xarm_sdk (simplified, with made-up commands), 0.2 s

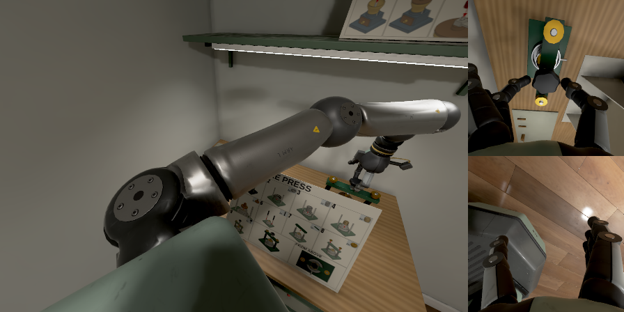R 67 -351 375, 9 -12 -99, -43 -90 7, 126, tips 0 -75 145, 23 74 147, 0 74 147, -23 74 147. L 705 146 1033, 0 0 -100, -87 -50 0, 50, tips 0 35 145, 23 -102 129, 0 -33 147, -23 -99 132. Base. Head 58 41. Camera 99 70 1498, 41 64 -65, 84 -54 0
right.set_servo_cartesian([66.7, -350.8, 375.2, 175.7, -7.6, -24.9])
right.set_gripper_position(850)
right.move_thumb(0.0, -75.3, 145.1)
right.move_index(23.0, 73.7, 146.7)
right.move_middle(0.0, 73.7, 146.7)
right.move_ring(-23.0, 73.7, 146.7)
left.set_servo_cartesian([705.4, 146.4, 1032.8, 179.9, -0.2, -60.1])
left.set_gripper_position(337)
left.move_thumb(0.0, 34.6, 145.0)
left.move_index(23.0, -102.4, 129.1)
left.move_middle(0.0, -33.1, 146.5)
left.move_ring(-23.0, -99.5, 131.9)
base.move(0.0, 0.0, 0.0)
head.move(57.5, 40.6)

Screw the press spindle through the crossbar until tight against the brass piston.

right.set_servo_cartesian([66.8, -350.8, 375.2, 175.7, -7.7, -24.9])
right.move_index(23.0, 73.6, 146.8)
right.move_middle(0.0, 73.6, 146.8)
right.move_ring(-23.0, 73.6, 146.8)
left.set_servo_cartesian([705.9, 146.5, 1033.1, 180.1, -0.6, -61.1])
left.set_gripper_position(283)
left.move_thumb(0.0, 29.6, 145.0)
left.move_index(23.0, -102.0, 129.5)
left.move_middle(0.0, -28.1, 146.5)
left.move_ring(-23.0, -102.7, 128.9)
head.move(57.4, 40.6)
